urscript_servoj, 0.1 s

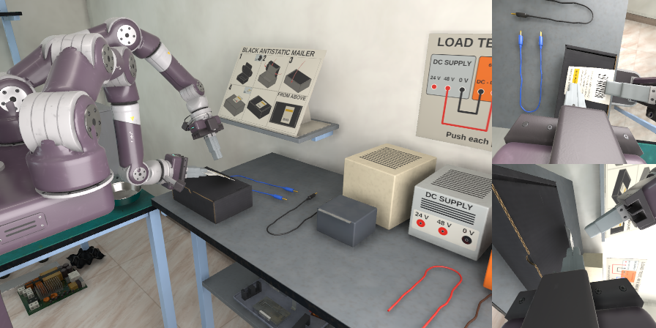R joints -47 56 34 96 46 -76 -86, 478 26 132, 95 -1 -31, 31 0 95, 0. L joints -5 59 5 75 -139 -46 64, 558 45 156, 0 -47 -88, -100 1 -1, 0. Torso joints 776. Base. Camera -114 -851 579, 61 69 -38, 74 -68 -5
servoj([-0.8155, 0.9731, 0.5972, 1.6688, 0.8088, -1.3270, -1.4966]) # right
rq_move(254) # right
servoj([-0.0804, 1.0344, 0.0889, 1.3109, -2.4306, -0.7962, 1.1086]) # left
rq_move(255) # left
set_torso([0.776])
set_base([0.000, 0.000, 0.0000])

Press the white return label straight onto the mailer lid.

servoj([-0.8278, 1.0178, 0.6036, 1.6398, 0.8140, -1.3149, -1.4811]) # right
servoj([-0.1158, 1.0939, 0.1067, 1.2779, -2.3888, -0.7489, 1.0886]) # left
rq_move(254) # left
